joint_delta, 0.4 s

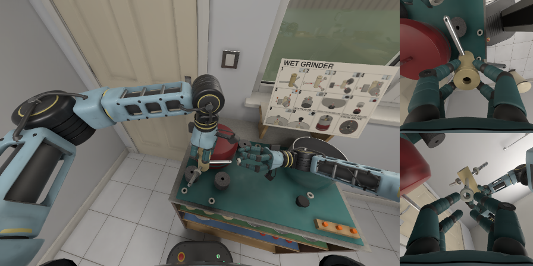R joints 69 75 -104 104 8 62 -8, 397 -158 1033, 4 100 5, -87 1 50, 22, tips 19 -18 131, 19 20 131, -19 14 130, -19 -15 130. L joints 96 15 -86 102 -83 95 -117, 387 -19 1069, 0 1 -100, -92 40 0, 18, tips 19 18 130, 19 -17 130, -19 -16 130, -19 16 130. Torso joints 743. Base. Camera 134 -3 1443, 68 -1 -73, -1 -100 0

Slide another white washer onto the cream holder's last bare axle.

R492481508543508425490485t500502499i500496499m500500500r500500500 L501500501500501501500485t498476489i506539474m506538474r506462474 B500500500
